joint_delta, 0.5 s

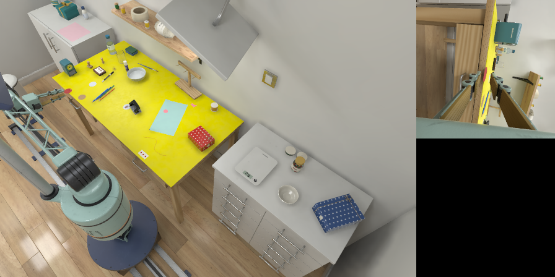R joints -59 79 66 100 -83 54, 799 627 12, 80 -56 -20, 17 -11 98, 30. Torso joints 76. Base. Camera -473 -660 1445, 58 7 -81, 14 -99 1

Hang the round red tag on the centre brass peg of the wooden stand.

R506561455422414521486 B500500500
